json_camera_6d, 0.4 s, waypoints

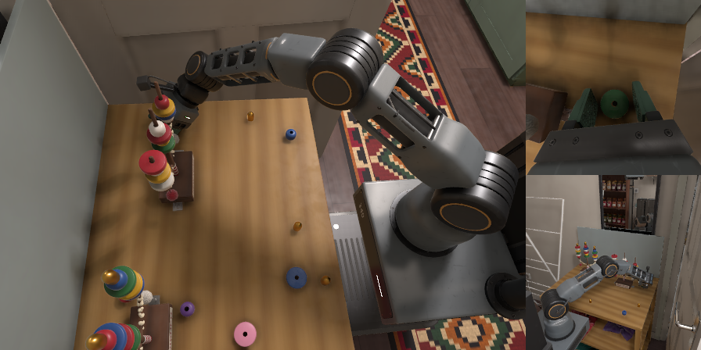R -255 -124 818, -68 57 46, -43 -82 38, 56. Base. Camera 716, 6 -44 -90
{"arm": {"position": [-0.255, -0.124, 0.818], "rotation": [-0.593, -0.059, -0.803, -0.427, -0.822, 0.376], "gripper": 0.056}, "base": [0.000, 0.000, 0.000]}

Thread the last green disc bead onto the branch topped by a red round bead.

{"arm": {"position": [-0.255, -0.124, 0.819], "rotation": [-0.596, -0.060, -0.801, -0.427, -0.821, 0.379], "gripper": 0.009}, "base": [0.000, 0.000, 0.000]}
